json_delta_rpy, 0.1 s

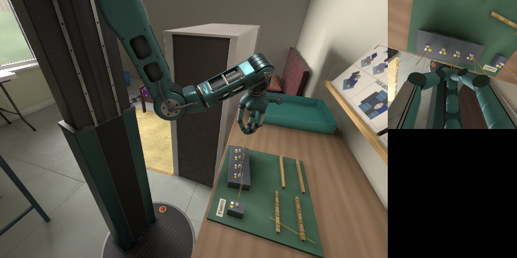R 332 300 200, 1 -9 -100, 12 -99 9, 0, tips 0 -11 153, 3 2 152, -4 2 152. Base. Camera 485 -271 572, -47 68 -55, 82 58 2

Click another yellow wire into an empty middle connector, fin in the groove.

{"arm": {"position": {"x": -1.0, "y": 2.7, "z": -5.4}, "rotation": {"roll": 0.0, "pitch": 0.1, "yaw": -0.2}}}
